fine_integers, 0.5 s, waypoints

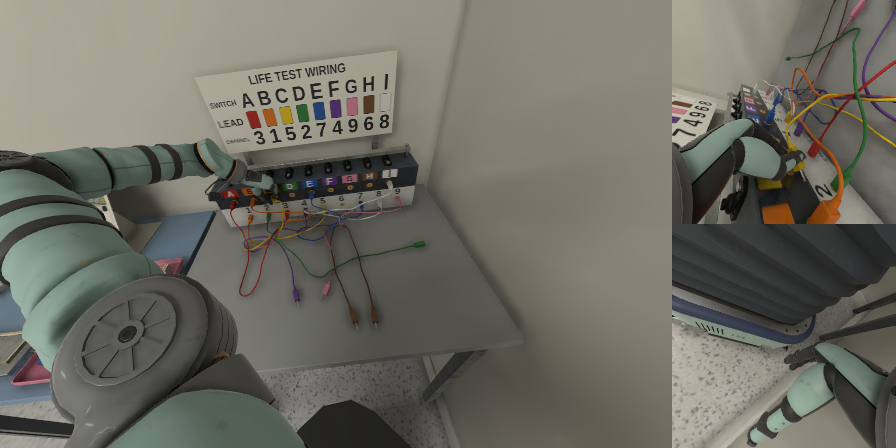R 57 -299 383, -21 -43 -88, 50 72 -47, 81, tips 13 -10 103, 18 89 104, 3 90 105. L 400 592 958, 25 23 -94, -69 72 -1, 0, tips 29 -38 101, 14 -47 105, 5 -38 52. Base. Head 41 37. Camera 137 59 1347, 51 52 -68, 65 -76 -10
5690,-29888,38300,-8608,-28417,7432,8060,1263,-1039,10329,1780,8904,10426,341,8967,10527,40047,59178,95823,-10523,26022,1728,0,2874,-3815,10123,1357,-4656,10488,499,-3832,5203,0,0,0,7118,6404

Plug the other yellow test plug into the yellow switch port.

5670,-29901,38291,-8607,-28418,7423,8060,1258,-1031,10331,1784,8896,10429,337,8961,10529,40001,59109,95902,-10508,26025,1723,47,1574,-4915,9723,1657,-2956,9688,497,-3837,5247,3,7,2,7111,6404
